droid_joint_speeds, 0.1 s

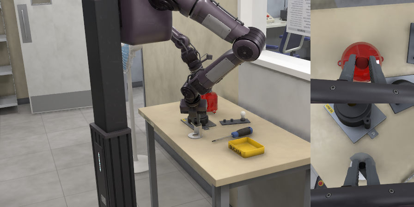R joints 48 36 -123 106 8 -43 -111, 289 -16 856, 36 38 -85, 72 -69 -1, 12. L joints 72 47 -119 91 -21 -22 -76, 528 208 905, 44 -15 -88, -33 -94 0, 25. Torso joints 920. Base. Camera -651 -1378 1476, 45 84 -31, 87 -49 -5

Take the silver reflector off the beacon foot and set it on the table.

[0.00, 0.00, 0.00, 0.00, 0.00, 0.00, 0.00, 0.60, 0.00, 0.00, 0.00, 0.00, 0.00, 0.00, 0.00, 1.00, 0.000, 0.000, 0.000, 0.00]
